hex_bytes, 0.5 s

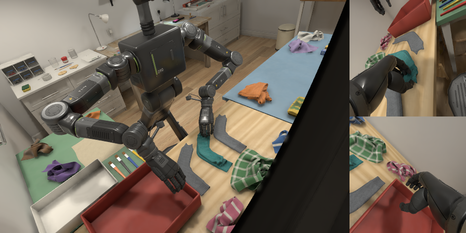R -117 647 416, 0 100 0, 80 0 -60, 55, tips 15 12 124, 21 82 125, 4 82 125, -12 83 121, -28 85 110. L 26 802 790, -2 99 -11, 22 12 97, 23, tips 15 -29 124, 21 -65 125, 4 -69 125, -13 -65 122, -28 -67 110. Base. Camera 1619, -11 64 76, 99 17 0

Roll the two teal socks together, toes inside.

8047FB7FC8008008006CA8008008008008008008008008008008008008008008008027C78068E27FF7F3DBC80180380D7FD82C80580084280680083A80080283C800800800800
